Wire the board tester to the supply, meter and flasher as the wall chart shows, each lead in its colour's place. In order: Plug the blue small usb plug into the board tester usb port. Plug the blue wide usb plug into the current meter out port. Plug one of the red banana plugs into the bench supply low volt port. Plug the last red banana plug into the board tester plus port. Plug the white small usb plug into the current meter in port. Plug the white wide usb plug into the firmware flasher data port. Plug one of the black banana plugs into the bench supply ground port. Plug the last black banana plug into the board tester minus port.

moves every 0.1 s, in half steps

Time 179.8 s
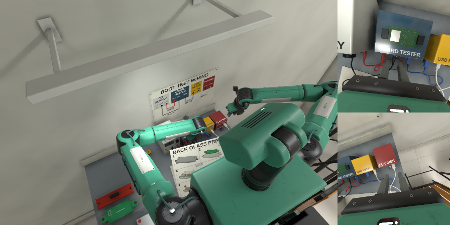C550 R585738437491597525595500532027e680670407 L526764410492598517591500542022e447690364

L493416492503518501500
L492406494505526503500e478434499
L490406495505532503500
L490406495505534503503
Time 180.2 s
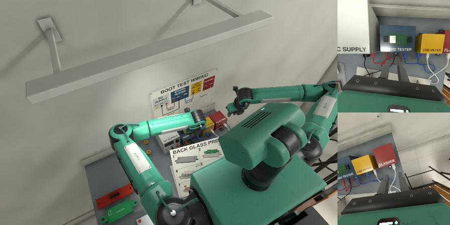C550 R585738437491597525595500532027e680670407 L525746409494597522597500526022e443678363

L489410493504534501500
L491414492504530501500
L492424494504522501500
L494440496502514499500
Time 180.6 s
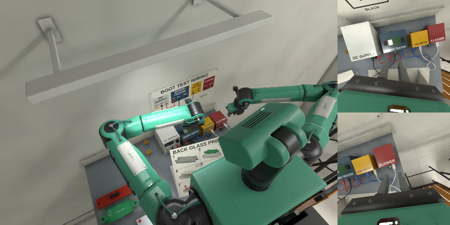C550 R585738437491597525595500532027e680670407 L523728409499597526600500505025e438667360

L496460495502508499500
L497476497
L497486497
L497492497
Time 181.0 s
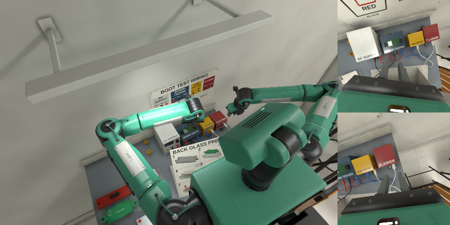C550 R585738437491597525595500532027e680670407 L522722408500596526600500501025e436664359

hold
hold
L499498498
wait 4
L499498496
L498498494
hold
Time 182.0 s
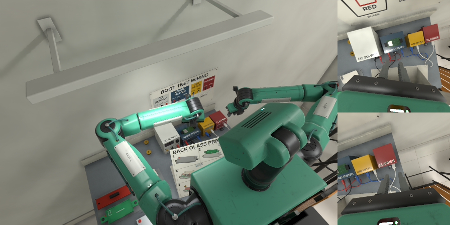C550 R585738437491597525595500532027e680670407 L522722408500596526600500501025e436664359

hold
hold
hold
hold
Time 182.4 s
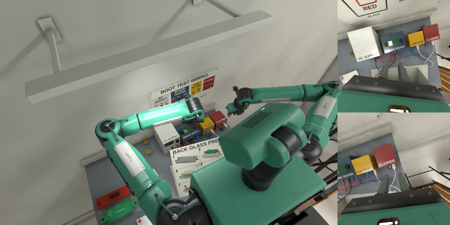C550 R585738437491597525595500532027e680670407 L522722408500596526600500501025e436664359

hold
hold
hold
hold
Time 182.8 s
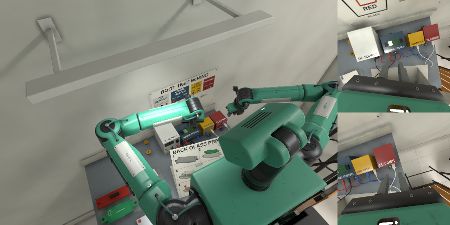C550 R585738437491597525595500532027e680670407 L522722408500596526600500501025e436664359

done
